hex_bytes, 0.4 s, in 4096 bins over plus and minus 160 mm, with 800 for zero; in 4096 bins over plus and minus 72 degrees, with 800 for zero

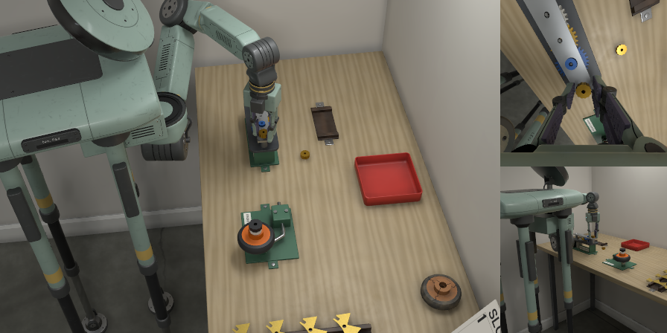R -16 1208 1280, 0 100 0, 94 0 -34, 30. Base. Camera 1337, -3 72 69, 100 4 0

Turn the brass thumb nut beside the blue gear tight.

8098077FC8048079E5E1B800800800
